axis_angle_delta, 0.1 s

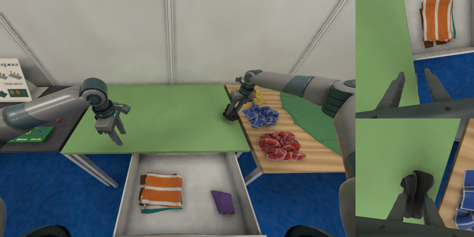R 720 -341 860, 0 14 -99, 11 -98 -13, 31. L 476 263 953, 1 0 -100, -100 -2 -1, 51. Base. Head 0 48. Camera 135 0 1467, 67 0 -75, 0 -100 0

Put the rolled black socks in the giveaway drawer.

right position: -1.3 1.1 1.7; rotation: -0.36 -0.11 0.93 4.1; gripper: 3.0
left position: 0.0 0.0 0.0
base: 0.0 0.0 0.0
